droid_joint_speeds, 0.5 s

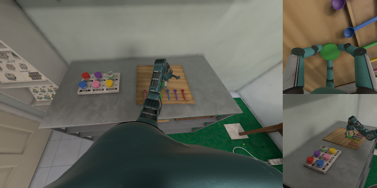R joints 27 41 78 -26 -88 -144, 544 -293 25, -1 0 -100, -34 94 0, 50, tips 0 -33 152, 29 17 152, -29 17 152. Torso joints 575. Base. Camera 98 -15 639, 53 -11 -84, -21 -98 0

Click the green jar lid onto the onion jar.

[-0.31, 0.22, -0.15, 0.10, -0.01, -0.17, 0.76, 0.000, 0.000, 0.000, 0.000, 0.000, 0.000, 0.000, 0.000, 0.000, 0.000, 0.000, 0.000, 0.000]
